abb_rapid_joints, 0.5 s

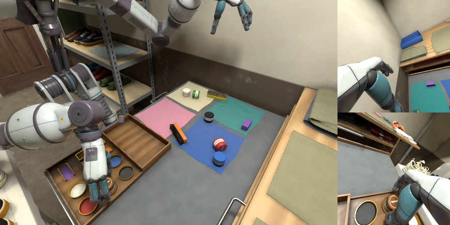R joints 8 29 -21 126 -14 -99 78, 468 -282 58, 0 -1 -100, 62 -79 1, 72, tips 21 12 153, 30 104 155, 6 104 155. L joints 36 44 5 126 32 -96 29, 634 427 420, 17 4 -98, -96 -22 -18, 119, tips 21 14 152, 30 -130 154, 6 -130 154. Torso joints 526. Base. Camera 804 -412 606, -39 66 -64, 87 50 -2
T_ROB_R: MoveAbsJ [7.9,29.2,-21.3,125.7,-13.8,-99.4,77.8], vmax, fine, tool0;
T_ROB_R: g_MoveTo 72.0;
T_ROB_R: Set_thumb [21.0,11.6,153.1];
T_ROB_R: Set_index [29.7,104.2,154.7];
T_ROB_R: Set_middle [5.9,103.8,155.0];
T_ROB_L: MoveAbsJ [35.8,44.3,5.0,125.6,32.3,-96.4,29.0], vmax, fine, tool0;
T_ROB_L: g_MoveTo 119.0;
T_ROB_L: Set_thumb [21.4,13.5,151.9];
T_ROB_L: Set_index [29.9,-129.6,153.6];
T_ROB_L: Set_middle [5.8,-130.1,154.5];
Set_torso [526.0];
Set_base [0.0,0.0,0.0];

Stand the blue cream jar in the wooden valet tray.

T_ROB_R: MoveAbsJ [18.1,27.9,-25.9,127.4,-11.7,-109.1,68.5], vmax, fine, tool0;
T_ROB_R: Set_thumb [21.0,11.7,153.1];
T_ROB_R: Set_index [29.6,104.5,154.7];
T_ROB_R: Set_middle [5.9,104.0,155.0];
T_ROB_L: MoveAbsJ [35.8,44.3,5.0,125.4,32.3,-96.3,28.9], vmax, fine, tool0;
Set_base [-0.1,0.0,0.0];
